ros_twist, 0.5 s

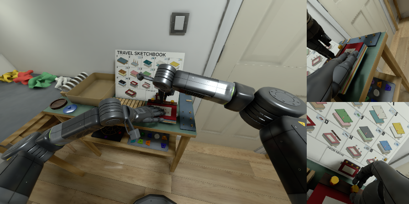R 596 -13 882, 0 4 -100, 97 -26 -1, 18, tips 15 30 125, 24 63 125, 7 62 125, -11 43 56, -22 41 51. L 453 55 832, 9 -8 -99, -67 73 -12, 30, tips 56 -104 75, 27 -143 96, 4 -153 102, -18 -145 98, -40 -123 85. Base. Head 4 33. Camera 172 7 1257, 73 6 -68, 7 -100 -1

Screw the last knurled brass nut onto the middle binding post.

right_twist: {linear: {x: -0.001, y: 0.001, z: -0.002}, angular: {x: -0.01, y: -0.09, z: 1.84}}
right_gripper: {position: 0.021}
right_thumb: {thumb_x: 0.000, thumb_y: 0.001, thumb_z: -0.001}
right_index: {index_x: 0.000, index_y: 0.000, index_z: 0.000}
right_middle: {middle_x: 0.000, middle_y: 0.003, middle_z: 0.000}
right_ring: {ring_x: 0.001, ring_y: -0.004, ring_z: 0.014}
right_little: {little_x: 0.001, little_y: -0.004, little_z: 0.011}
left_twist: {linear: {x: 0.000, y: 0.000, z: 0.000}, angular: {x: 0.00, y: 0.00, z: 0.00}}
left_gripper: {position: 0.015}
left_thumb: {thumb_x: 0.000, thumb_y: 0.000, thumb_z: 0.000}
left_index: {index_x: 0.000, index_y: 0.000, index_z: 0.000}
left_middle: {middle_x: 0.000, middle_y: 0.000, middle_z: 0.000}
left_ring: {ring_x: 0.000, ring_y: 0.000, ring_z: 0.000}
left_little: {little_x: 0.000, little_y: 0.000, little_z: 0.000}
cmd_vel: {linear: {x: 0.000, y: 0.000}, angular: {z: 0.000}}
head: {pan: 0.00, tilt: 0.00}
